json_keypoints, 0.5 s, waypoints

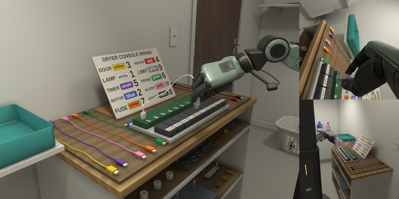R 345 -407 1015, -11 -65 -75, 92 -35 17, 3, tips 20 41 148, 21 71 149, 8 54 76, -14 52 67. Base. Camera 1026 -37 1267, -72 -61 -32, -65 76 0
{"arm": {"points": [357.9, -329.0, 1106.0, 334.6, -402.7, 1013.5, 355.5, -410.6, 1017.3], "thumb": [19.7, 40.7, 148.2], "index": [21.4, 71.0, 149.4], "middle": [8.5, 54.1, 76.1], "ring": [-14.2, 51.9, 67.0]}, "base": [0.0, 0.0, 0.000]}

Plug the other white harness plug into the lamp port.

{"arm": {"points": [341.9, -388.7, 1099.0, 341.3, -481.3, 1022.1, 361.0, -482.1, 1025.5], "thumb": [25.0, 72.7, 135.1], "index": [27.2, 41.2, 135.9], "middle": [8.4, 54.2, 76.2], "ring": [-14.2, 52.0, 67.0]}}
